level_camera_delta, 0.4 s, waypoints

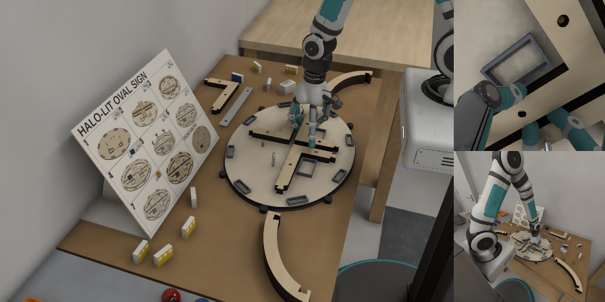R 231 749 1120, -2 100 0, -94 -2 35, 32, tips 0 -18 149, 113 -36 129, 15 23 149, -15 23 148, -113 -36 129. Base. Camera 786, 0 60 80, 100 1 0

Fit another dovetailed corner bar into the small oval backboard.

R499503500500500500497t500500500i500500500m500499500r500499500l500500500 B500500500
